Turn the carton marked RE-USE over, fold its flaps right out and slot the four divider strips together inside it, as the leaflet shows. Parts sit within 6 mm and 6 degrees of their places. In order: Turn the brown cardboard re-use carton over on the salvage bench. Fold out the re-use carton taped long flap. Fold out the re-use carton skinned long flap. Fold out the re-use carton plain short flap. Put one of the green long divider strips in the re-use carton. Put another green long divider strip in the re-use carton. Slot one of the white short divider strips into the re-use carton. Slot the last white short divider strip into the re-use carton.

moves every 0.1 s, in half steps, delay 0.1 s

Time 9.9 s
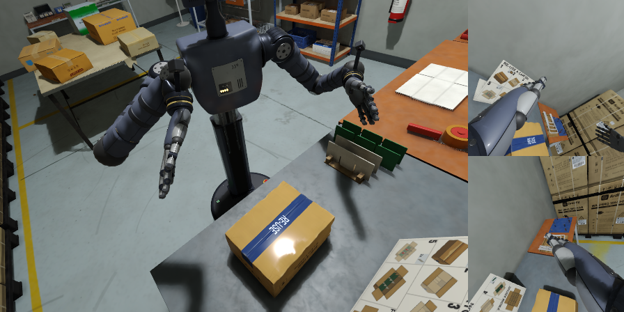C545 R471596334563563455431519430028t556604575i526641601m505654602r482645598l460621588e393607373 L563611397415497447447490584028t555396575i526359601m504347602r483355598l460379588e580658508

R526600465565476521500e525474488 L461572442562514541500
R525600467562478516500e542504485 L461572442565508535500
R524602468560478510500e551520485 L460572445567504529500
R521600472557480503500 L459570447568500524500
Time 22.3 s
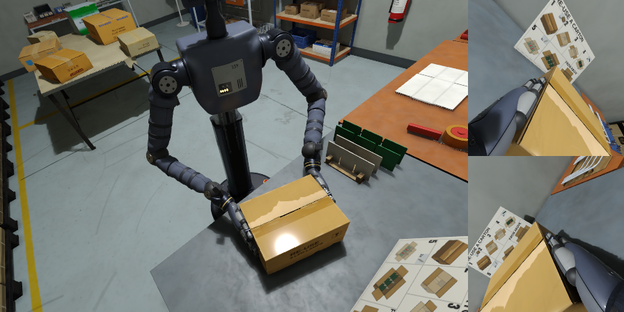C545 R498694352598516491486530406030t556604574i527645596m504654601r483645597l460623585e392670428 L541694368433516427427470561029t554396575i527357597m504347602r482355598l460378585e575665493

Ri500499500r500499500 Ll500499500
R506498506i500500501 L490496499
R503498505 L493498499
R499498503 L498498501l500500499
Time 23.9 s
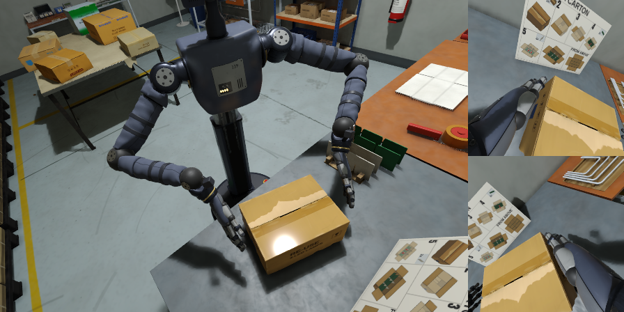C545 R486672348584551520493547412030t557603575i527643597m504654602r483644597l460623585e375638397 L555679372423552464439456566030t557396574i527357597m504346602r482355598l460377585e607624478

R478500510459442530500 L527508512491560455500
R476498511459442530500t501500500 L528506514491562455500
R478498514462442530500 L527508515491562455500t501500500
R479500516462442530500 L524508514491560455500
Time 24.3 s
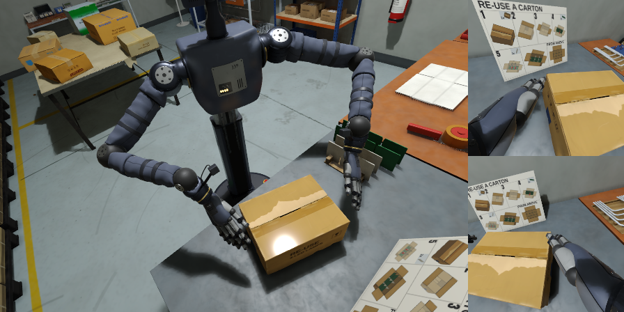C545 R480673351556576532527520406029t554604575i527643597m504654602r483644597l460623585e373630393 L562681376435576493465478591029t554395574i527357597m504346602r482355598l460377585e609618476

R479502516459442530500t501500500 L524508514491560455500
R479502516459442530500 L523510517492562457500t501500500
R478502517462442530500 L524510519492560457500
R481504520464446529500t497501500e500480491 L524510519489560456500
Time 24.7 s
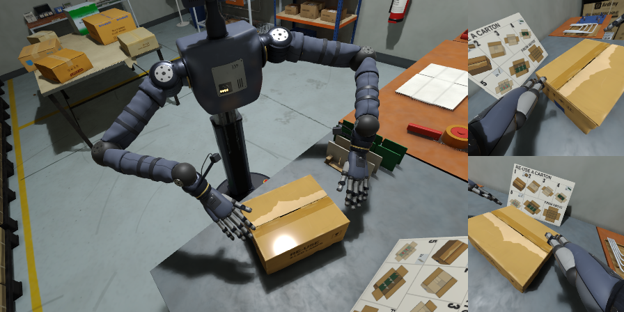C545 R475674354527593526559505419030t557604575i527643597m504654602r483644597l460623585e372625391 L568683379461592509500490599029t556396574i527357597m504346602r482355598l460377585e609616473

R492508523464454525500e504488491 L521510518490558457500t497499500
R523514533473474513500 L518508515493546467500t496499500
R554520543483498503500t501500500 L513506511496530477500t497499500
R573522549487514493500 L507504505498514488500t502501500
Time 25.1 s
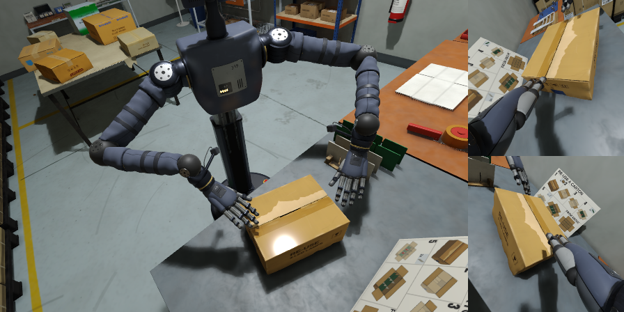C545 R473677359501600502584501446029t554604575i527643597m504654602r483644597l460623585e374624389 L575686384500599511543490590029t554396574i527357597m504346602r482355598l460377585e609615472

R584524552490520490500 Lt502501500
R587526552491522489500t501500500 L500500500500500500500
R582524548491520489500
R573522540493512492500
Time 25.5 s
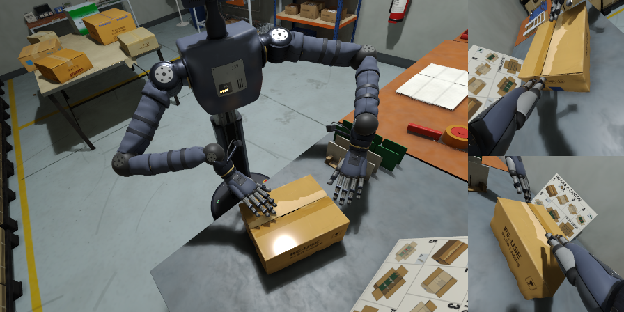C545 R491682370506600493576491436030t556604574i527643597m504654602r483644597l460623585e388639388 L576687384506599510548488587029t555396574i527357597m504346602r482355598l460377585e609615472

R563520531497506495500t497501500
R547514522499502498500e548522500
R529510516
R515504506t501500500
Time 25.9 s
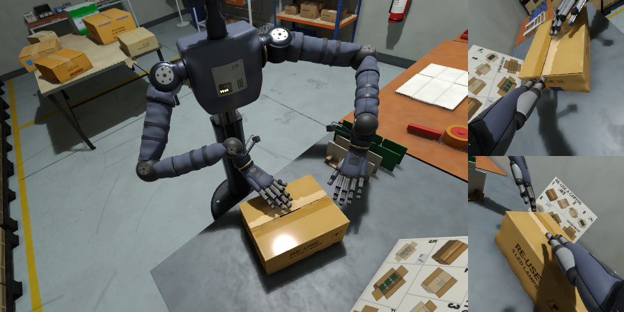C545 R505686377510599490571486431029t555604574i527643597m504654602r483644597l460623585e402649389 L576687384506599510548488587029t555396574i527357597m504346602r482355598l460377585e609615472

hold
hold
R498502501t501500500
R494510501 L501500502500502500500
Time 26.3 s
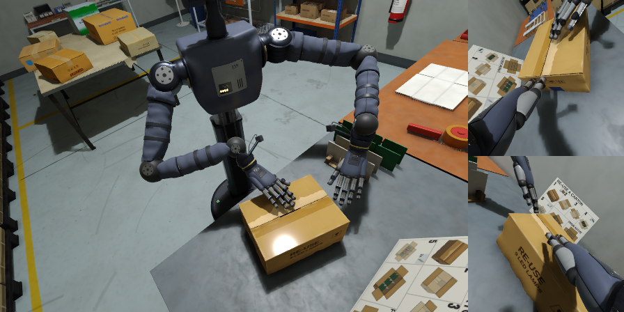C545 R507687377510599490571486431029t556604574i527643597m504654602r483644597l460623585e404650389 L576687384506599510548488587029t555396574i527357597m504346602r482355598l460377585e609615472

R490516499500502500500 L500502500
R492518498t497501500 L495502498
R497516499t496501500 L489500497
R500512500t497501500 L486500496
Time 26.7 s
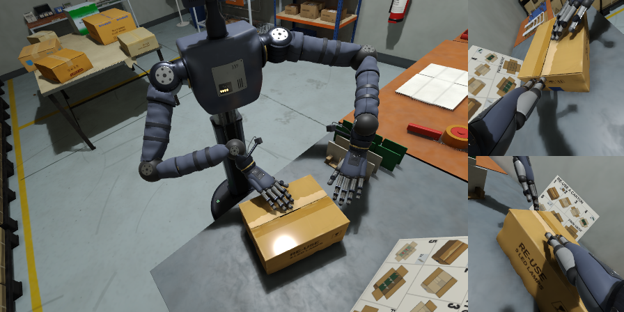C545 R506690377510599490571486431030t557604574i527643597m504654601r483644597l460623585e402651390 L576687384506599510549488587030t555396574i527357597m504346602r482355598l460377585e609615472

R500508500t502499500 L487498493
Rt502499500r500499502 L491496496
L494494497
Ri500500501m501497503 L494490497i503499499
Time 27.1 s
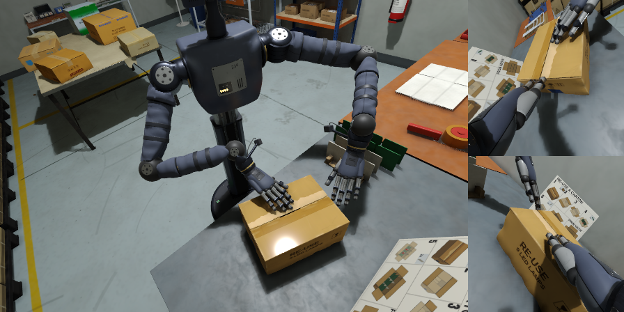C545 R506691377511599489571485431030t555604574i527643596m504656599r482645597l460623585e402652391 L574687384506599510548488587029t555396574i525358598m504346602r482355598l460377585e608615471

Rr500500501 L494486497i503498498e502490495
Rm501496504 L495484496i504496496
Rm502496505r499500500 L498484497501502502500i504496496
Rr500498503 L498482497i503496496
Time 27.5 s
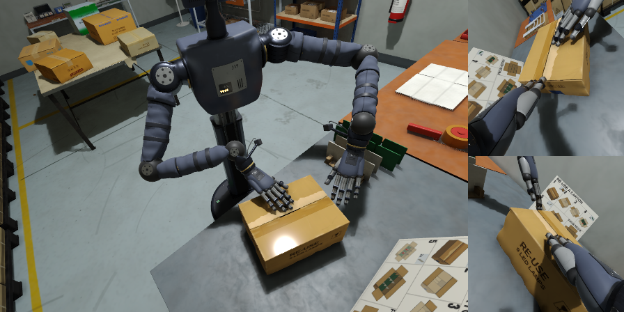C545 R506691377511599489571484431031t555604574i527644596m503655599r482645597l460623585e402652391 L573685383507599510548488587028t555396574i525359600m504346602r482355598l460377585e609614470

Ri499500500r500499500 L497478495i503497496
Ri500500499m502495506r501496504 L498476492
Ri500499501m503495506r501499501 L500472491i504497496
Ri500499500r500501499 L500472488
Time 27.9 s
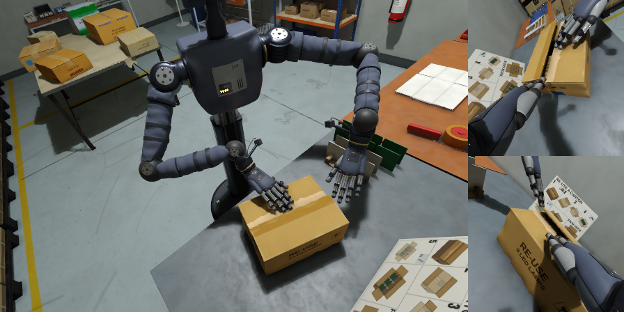C545 R506691377511599488570484431031t555604574i526644597m503655600r482644598l460623585e402652391 L573680382506599511548488587029t555396574i526358599m504346602r482355598l460377585e609612470

Rm503494506 L502474487
Rr500501498 L500484491i503496494
Rm503494506r500500499 L498494497i503496494
Rm503494507r500499500 Li503496494
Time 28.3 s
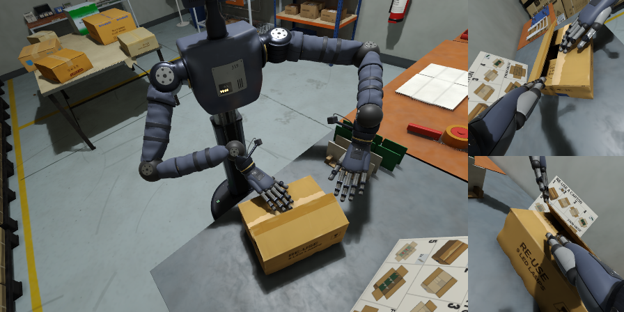C545 R506691377511599488570484431030t555604574i526643597m504654600r482645597l460623585e402652391 L574675381506599511548488587029t555396574i527357599m504346602r482355598l460377585e609611469

Rr500500501 Li503496493
R499504503 Li503496493
R498494497m503493507 Li503496493
R498484488504500503500m503493507r500499500 Li503496492
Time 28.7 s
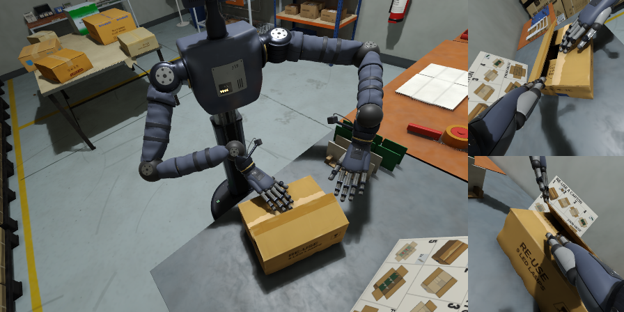C545 R506691377511599488570484431030t555604574i526643596m504654601r482646597l460623585e402652391 L574675380506599511548487587029t555396574i527358599m504346602r482355598l460377585e609611469

R496482472504504503500m502494506
R496484461503510501500m501496504r500500499 Li502496492
R495478462500512500500m500501500 Li499500500
R496470472500512500500m498505495 L503500501i498502505
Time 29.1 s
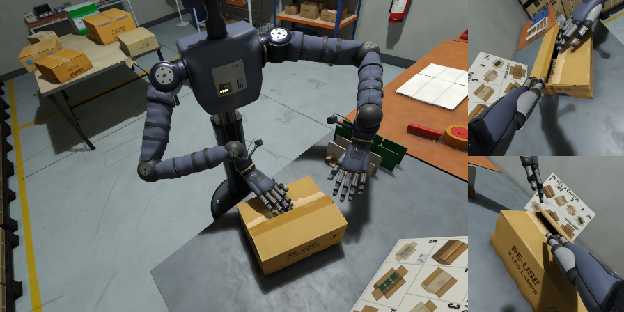C545 R505688373510599490569486429027t555604574i526643596m507648607r482644598l460623585e402650389 L574675380506599511549488586031t555396574i529354592m504346602r482355598l460377585e609611469

R500458472501512502500m498506494r500499501e516478480 L508500502i497504507
R508448466505512504500 L515500506i499501502
R520444454506510506500r500501500 L523500508498504501500i499502503
R529446445508510507500 L529498507498508505500
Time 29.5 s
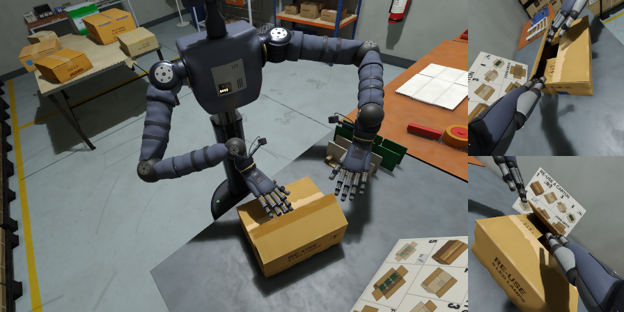C545 R505678364508599490561488421029t555604574i526643596m505653603r483644598l460623585e406645385 L575675381506599511549488586030t555396574i527356596m504346602r482355598l460377585e609610470

R536456434511510508500 L526496501497514511500
R539470426512508509500r500500499 L519494496497522515500
R537490419515506510500r500499500 L514490492496526518500i500500499
R534510417518504513500 L513490490495526519500
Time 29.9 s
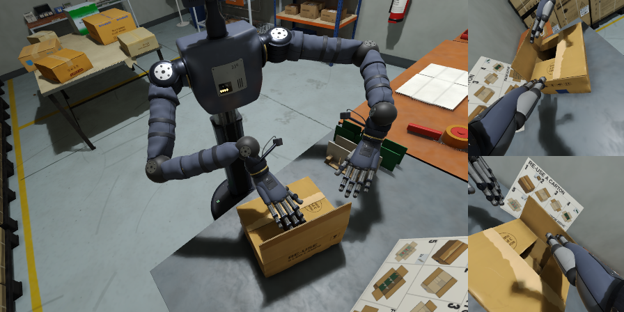C545 R512669351501600499556498417029t555604574i526643596m505653603r483645598l460623585e419639378 L580674381499600508559494580030t555396574i527356597m504346602r482355598l460377585e609611472

R528528427523502517500 L515492489494528517500i500500499
R523540443526502518500 L515490489495528516500
R516544463529502518500 L513490490496526518500
R508544482529502518500 L511490491496526518500
